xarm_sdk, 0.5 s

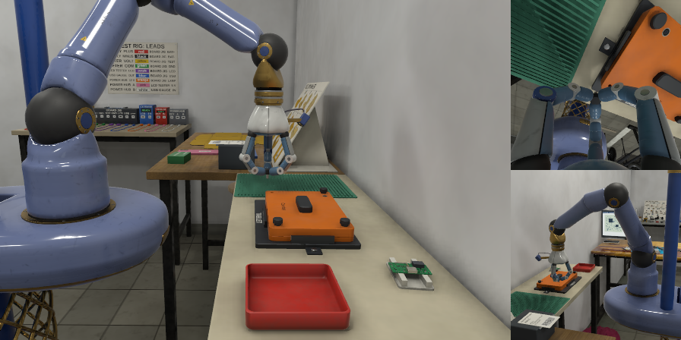R 435 105 864, 1 0 -100, -5 -100 0, 10, tips 0 -13 132, 11 6 131, -12 6 132. Base. Camera 398 -673 1047, 1 98 -22, 100 -1 1
arm.set_servo_cartesian([434.9, 104.8, 863.5, 180.0, -0.3, -2.7])
arm.set_gripper_position(61)
arm.move_thumb(0.0, -13.1, 131.5)
arm.move_index(11.2, 6.2, 131.2)
arm.move_middle(-12.0, 5.9, 131.7)
base.move(0.0, 0.0, 0.0)

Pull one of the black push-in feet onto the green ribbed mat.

arm.set_servo_cartesian([410.9, 171.3, 862.6, 179.7, -0.4, 43.1])
arm.set_gripper_position(0)
arm.move_thumb(0.0, -6.0, 127.5)
arm.move_index(2.2, 2.1, 125.2)
arm.move_middle(-3.0, -1.1, 124.7)
